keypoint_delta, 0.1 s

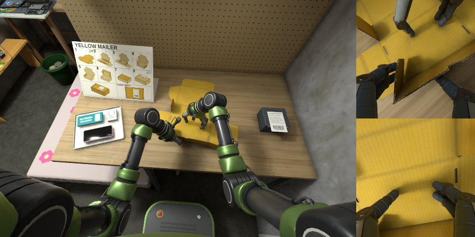R 87 810 461, 0 100 0, 94 0 -34, 66, tips 0 -42 146, 12 41 146, -12 41 147. L -20 778 385, 23 89 40, 65 17 -75, 67, tips 0 42 146, 12 -41 147, -12 -41 146. Base. Camera 829, 0 86 52, 100 0 0

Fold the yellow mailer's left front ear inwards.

R502512499504500498495500501t500500500i500497501m500500501 L542490505469514488460518466t500500500i500502500m500500500 B500500500
